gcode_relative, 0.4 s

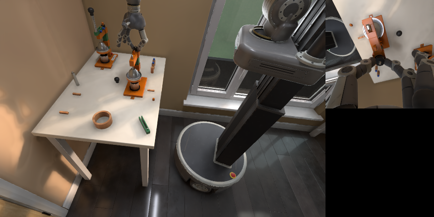R 664 23 1012, 0 0 -100, 100 -8 0, 19, tips 0 -22 175, 30 95 176, 0 21 177, -30 96 176. Base. Camera 254 767 1426, 18 -65 -74, -93 -35 8

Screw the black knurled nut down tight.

G91 G1 X-0.5 Y-0.2 Z0.0 A0.1 B0.4 C-5.3 S4.3
